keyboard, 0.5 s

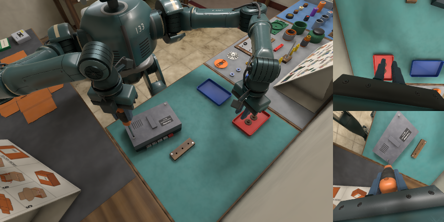R -153 457 300, 1 100 2, 98 -1 -20, 31. L 239 565 365, 0 100 0, -47 0 88, 18. Base. Camera 676, -4 83 56, 100 5 0

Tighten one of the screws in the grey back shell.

R> d2 w1 q42 l1 x31
